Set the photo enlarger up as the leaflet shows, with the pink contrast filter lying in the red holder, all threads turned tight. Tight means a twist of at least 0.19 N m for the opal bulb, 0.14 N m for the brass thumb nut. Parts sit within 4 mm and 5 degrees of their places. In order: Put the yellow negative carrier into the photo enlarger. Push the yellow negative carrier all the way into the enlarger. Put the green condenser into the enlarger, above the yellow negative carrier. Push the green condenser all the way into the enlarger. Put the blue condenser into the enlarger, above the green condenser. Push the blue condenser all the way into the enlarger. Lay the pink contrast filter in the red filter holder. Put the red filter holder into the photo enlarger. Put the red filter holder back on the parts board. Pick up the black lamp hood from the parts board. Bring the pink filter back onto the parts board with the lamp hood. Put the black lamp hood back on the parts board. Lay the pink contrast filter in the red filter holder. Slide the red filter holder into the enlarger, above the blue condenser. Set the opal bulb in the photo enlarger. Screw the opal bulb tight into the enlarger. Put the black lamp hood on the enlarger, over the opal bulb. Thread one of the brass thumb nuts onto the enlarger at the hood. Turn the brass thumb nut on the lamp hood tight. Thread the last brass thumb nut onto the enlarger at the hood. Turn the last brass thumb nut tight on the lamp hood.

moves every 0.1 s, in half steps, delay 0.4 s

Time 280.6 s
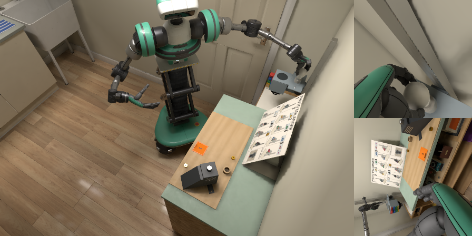C554 R457741468585484550547565441096t515488623i521606624m504606625r487607622l472604602e393763538 L690763527510599494407507465048t514482624i523418626m506420626r490459558l478459553e614726594

L497494495509600491500t505487499r499498499
L495494495507600491500
L494494497507600491500t507485498i500511499
L495494495507600491500m500511497
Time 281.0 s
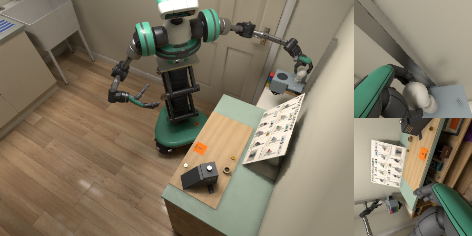C554 R457741468585484550547565441096t515488623i521606624m504606625r487607622l472604602e393763538 L690764528509599495402510520048t512481623i523418625m506419626r490458556l478458551e610733602

L493496495509602493500
L491496495507588493500
L490496497505566497500
L490496499504548499500
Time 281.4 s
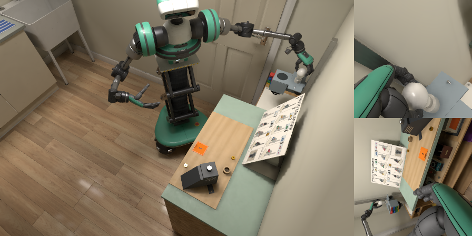C554 R457741468585484550547565441096t515488623i521606624m504606625r487607622l472604602e393763538 L690764528510599495446509584048t512483624i523419625m506420626r490457556l478458551e610731601

L492494501502534498500t507481497i500507499e514468472
Le506484489
hold
hold
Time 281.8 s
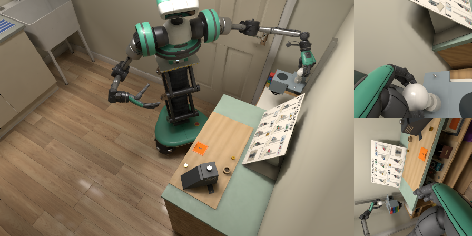C554 R457741468585484550547565441096t515488623i521606624m504606625r487607622l472604602e393763538 L690764527511599494498506600048t513485624i523421625m505422626r490457556l478458551e615722593

hold
Lt503490499i500504500m500504499
Lt500501500i500501500m500501500
Li500499500m500499500
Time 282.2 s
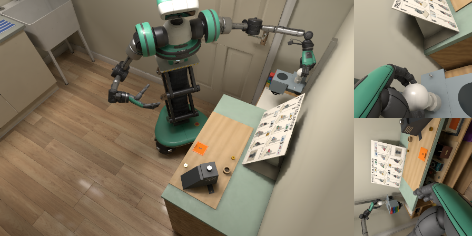C554 R457741468585484550547565441096t515488623i521606624m504606625r487607622l472604602e393763538 L691764527512599494509505599048t514485624i523421625m505422626r490457556l478458551e616720591

Lt500502500i500498500m500498500
Lt501501500i500497500m500498500
Lt501502500i500497500m500498500
Lt501504500i500496500m501494499r500502504l501502502
Lm501495499r500501503l501502503
Lm501497499r500502507l501502506
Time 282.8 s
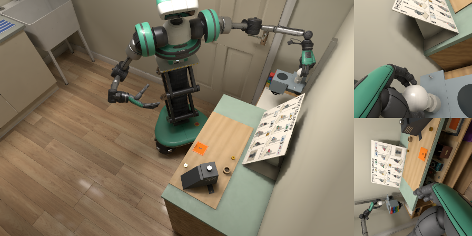C554 R457741468585484550547565441096t515488623i521606624m504606625r487607622l472604602e393763538 L689763527511599493510505599053t514488624i523419625m505420626r490457556l478458551e616720591

Lt501500500r500500504
L500500500r500500504
L503502496r500500502l500500502
L505504495500494502500r500500502l500500502
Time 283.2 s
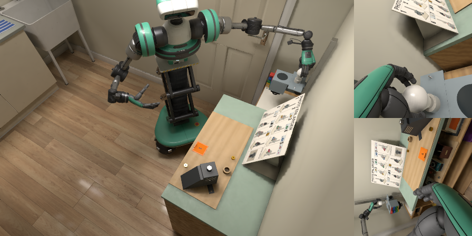C554 R457741468585484550547565441096t515488623i521606624m504606625r487607622l472604602e393763538 L689763527511599494509505599061t514491624i523415625m506414625r490458559l479460553e616720591

L503502494498482502500e496510514
L498502498498470502500r500500502
L498500500498466502500r500501501l501500501
L498500500493446503500
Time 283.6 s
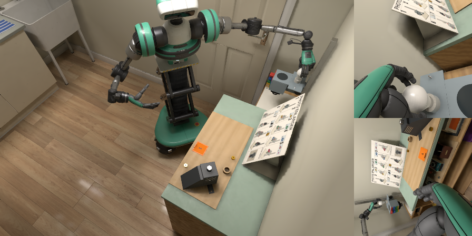C554 R457741468585484550547565441096t515488623i521606624m504606625r487607622l472604602e393763538 L690763527511599494509505599061t515491624i523415625m506415625r490458563l479461557e616720591

L500498498491418505500r500501501
L500498502489402507500
L500494500487402506500
L498498498487404504500
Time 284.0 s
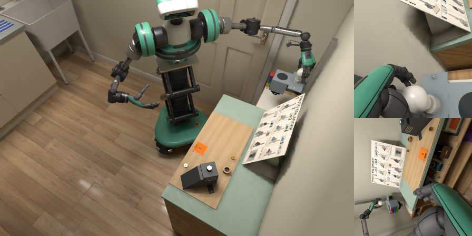C554 R457741468585484550547565441096t515488623i521606624m504606625r487607622l472604602e393763538 L690764526511599494488507599061t515491624i523415625m506415625r490459565l479461559e614725597

L504500499489400507500e502492502
L504504499489396508500m499498500
L504506499489394508500
L502502498491398509500
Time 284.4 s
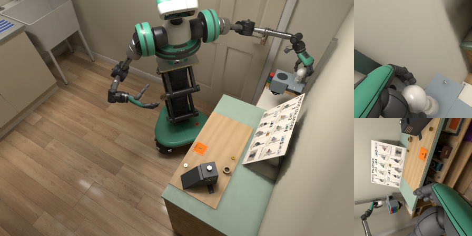C554 R456741468585484550547565441096t515488623i521606624m504606625r487607622l472604602e393763538 L689763526511599494430512570060t515491624i523415625m508417625r490460566l479461560e609732605

L500498498493412507500e535412451
L500496502493428505500
L501498508493434505500m500501500e523350437
L503498510493426505500e509344408
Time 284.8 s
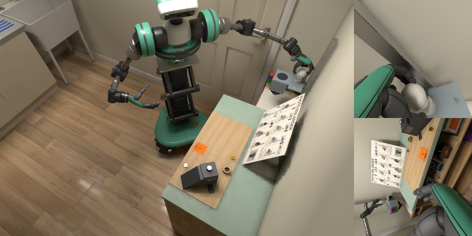C554 R457741468585484550547565441096t515488623i521606624m504606625r487607622l472604602e393764538 L690764526511599493401511505061t515491624i523415625m506415625r490460566l479461560e613725600

L502496502493418505500
L497498493491418505500
L497498492491426505500
L498502498493444505500
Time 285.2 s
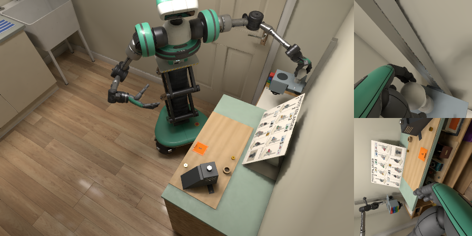C554 R457741468585484550547565441096t515488623i521606624m504606625r487607622l472604602e393763538 L690764527511599494411506454061t515491624i523415625m506415625r490460566l479461560e617698587

L500500500497472504500
hold
L500498502500500500500
hold
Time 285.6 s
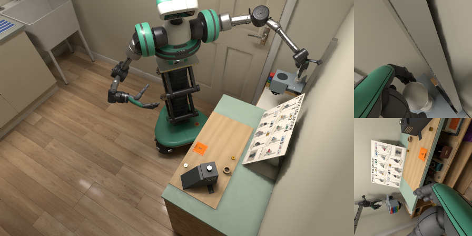C554 R457741468585484550547565441096t515488623i521606624m504606625r487607622l472604602e393764538 L690763526511599494448501414061t515491624i523415625m506415625r490460566l479461560e616692567

L500500500
Lt500495500i500506500m500505500
hold
Lt500495500i500501500m500501500
